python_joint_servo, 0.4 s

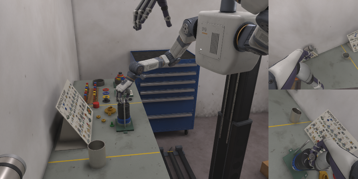R joints -9 45 -7 111 36 -55 12, 460 -337 972, 0 0 -100, 99 17 0, 17, tips 13 30 124, 23 63 125, 5 61 125, -10 40 59, -21 40 54. L joints 117 45 -76 101 85 -98 55, 530 191 1496, 0 0 -100, -100 0 0, 96, tips 15 12 123, 21 -106 124, 4 -106 125, -13 -107 122, -28 -104 102. Torso joints 915. Base. Camera 871 873 1589, -34 -86 -39, -93 37 -1
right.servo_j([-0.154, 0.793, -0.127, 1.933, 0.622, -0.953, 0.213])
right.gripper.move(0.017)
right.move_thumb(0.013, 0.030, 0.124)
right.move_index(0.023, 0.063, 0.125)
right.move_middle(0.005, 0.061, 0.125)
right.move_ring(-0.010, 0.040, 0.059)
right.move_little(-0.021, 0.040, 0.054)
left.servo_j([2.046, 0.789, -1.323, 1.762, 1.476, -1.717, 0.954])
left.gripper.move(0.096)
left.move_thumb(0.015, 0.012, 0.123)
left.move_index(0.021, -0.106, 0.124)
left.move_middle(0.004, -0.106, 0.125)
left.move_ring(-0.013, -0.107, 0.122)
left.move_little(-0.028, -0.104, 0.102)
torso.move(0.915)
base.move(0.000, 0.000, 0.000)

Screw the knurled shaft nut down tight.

right.servo_j([-0.159, 0.699, -0.096, 1.969, 0.438, -1.053, 0.386])
right.gripper.move(0.001)
right.move_thumb(0.020, 0.063, 0.109)
right.move_index(0.021, 0.046, 0.119)
right.move_middle(0.005, 0.046, 0.117)
right.move_ring(-0.010, 0.041, 0.057)
right.move_little(-0.021, 0.041, 0.051)
left.servo_j([2.046, 0.788, -1.323, 1.763, 1.476, -1.717, 0.955])
